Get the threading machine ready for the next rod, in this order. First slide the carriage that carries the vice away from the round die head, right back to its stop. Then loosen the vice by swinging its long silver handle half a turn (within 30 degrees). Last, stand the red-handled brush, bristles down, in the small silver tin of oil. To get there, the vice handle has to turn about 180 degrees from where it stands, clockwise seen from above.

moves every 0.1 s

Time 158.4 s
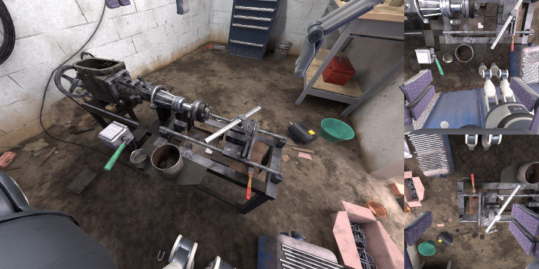C552 R556527299500600500409500542120e592486244 L480512328500600500591500458120e426484301

R500500500500500500496
R497504502501501500500
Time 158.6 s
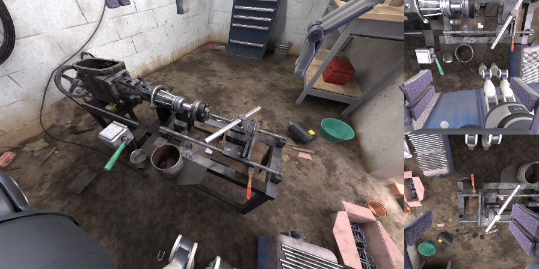C552 R556527299500600501409500542120e592486244 L480512328500600500591500458120e426484301

R493510505502503500486
R485520511504506501500
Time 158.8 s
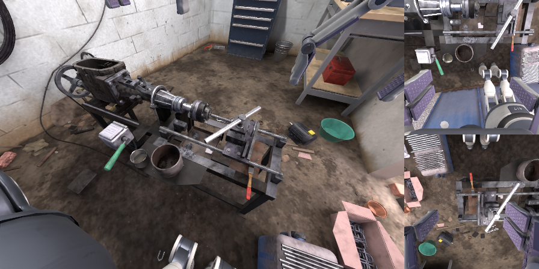C552 R554530300500600502411499545106e592486245 L480512328500600500591500458120e426484301

R477531516506509501488
R471538519508511501500
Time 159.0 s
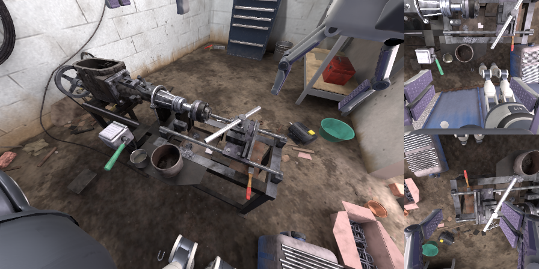C552 R549537304500600507414496552094e591487247 L480512328500600500591500458120e426484301

R469540521509512502488
R468541522510512502500
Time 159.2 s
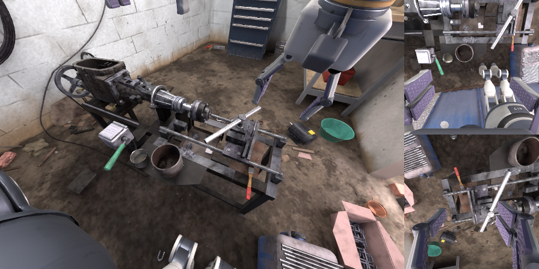C552 R542546309500599513420492559084e588489251 L481512328500600500591500458120e426484301

R469541522510512502488
R469541521510512502500
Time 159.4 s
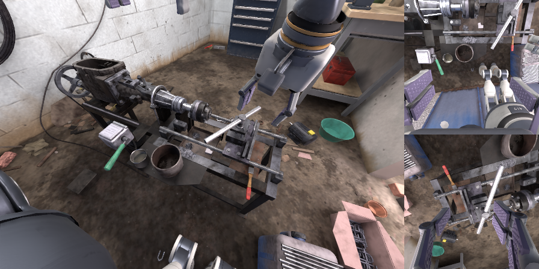C552 R537553312501598518424489564073e585490255 L480512328500600500591500458120e426484301

R469541521510512502487
R470542521509512502500
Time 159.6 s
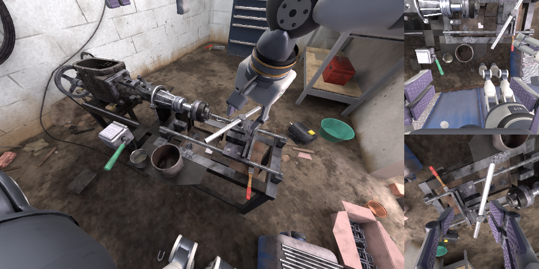C552 R529564318502597526432483571060e579492260 L480512328500600500591500458120e426484301

R472543522509511502500
R478545522507509502500e473517520
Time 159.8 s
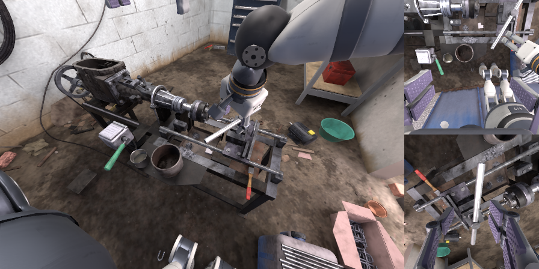C552 R523574323504595530438478575060e573496265 L480512328500600500591500458120e426484301

R486548520505505502494e478522519
R493545518504503501500
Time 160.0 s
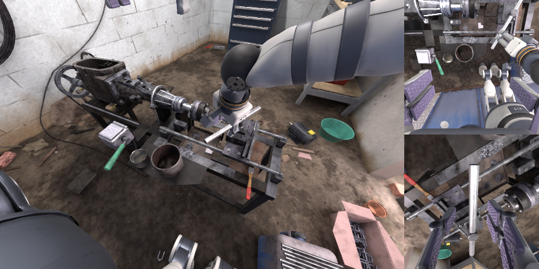C552 R521581326504595532440477577054e568500269 L480512328500600500591500458120e426484301

R498538515503501501491
R500529511
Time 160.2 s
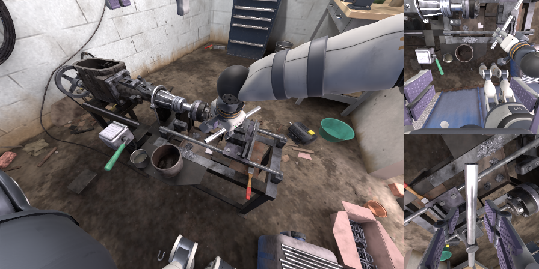C552 R521592330504594533441475577045e565506272 L481513328500600500591500458120e426484301

R501521508501500500460
R501513505501500500460
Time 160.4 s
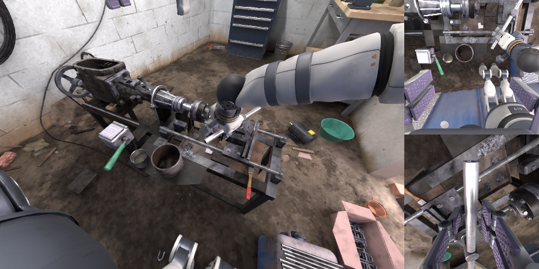C552 R521596331504594533441475577022e564509273 L481513328500600500591500458120e426484301

R501506502501499500466
R501502501
